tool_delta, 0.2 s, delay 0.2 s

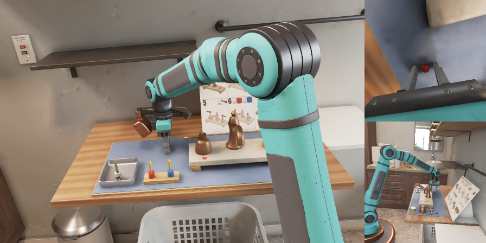R -105 578 989, 0 100 0, 0 0 -100, 40. Camera 1364, -4 44 90, 100 9 0

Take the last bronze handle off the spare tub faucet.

R519513430500500500500
